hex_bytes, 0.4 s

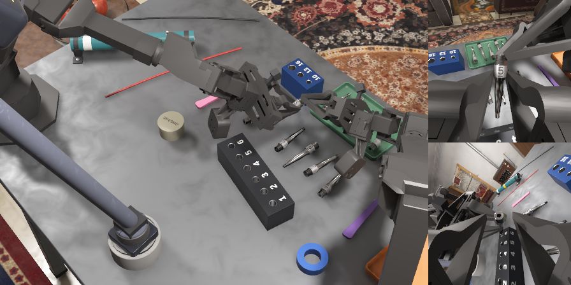R 151 945 844, -79 22 57, 49 78 39, 37. L 118 960 845, 75 63 20, 29 -4 -96, 16. Camera 1109, -3 78 62, 100 3 0

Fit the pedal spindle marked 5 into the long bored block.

806806851800800800706800800800800800800D14
